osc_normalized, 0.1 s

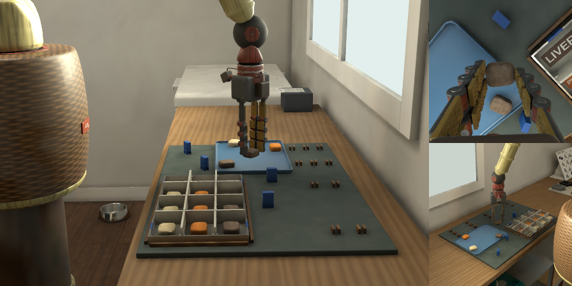R 604 50 92, 0 0 -100, -65 -76 0, 39. Camera 583 -1283 487, -5 96 -28, 100 5 -2

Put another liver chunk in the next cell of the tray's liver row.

[-0.031, -0.117, 0.001, -0.003, 0.010, 0.117, 0.45]
